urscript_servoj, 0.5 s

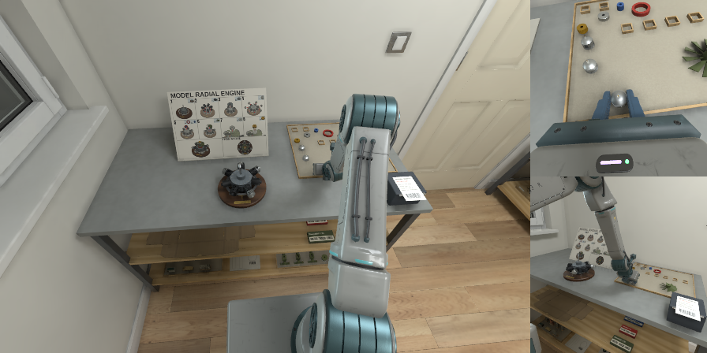R joints 16 56 -2 102 -27 -25 17, 695 -165 24, 71 -5 -71, -7 -100 -1, 29. Torso joints 518. Base. Head -5 48. Camera 2 143 768, 67 -6 -74, -9 -100 0
servoj([0.2809, 0.9700, -0.0415, 1.7850, -0.4755, -0.4326, 0.3031])
rq_move(189)
set_torso([0.518])
set_base([0.000, 0.000, 0.0000])
set_head([-0.0863, 0.8367])

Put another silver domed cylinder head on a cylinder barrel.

servoj([0.1580, 0.8555, -0.0930, 1.8271, -0.3322, -0.2308, 0.3502])
rq_move(255)
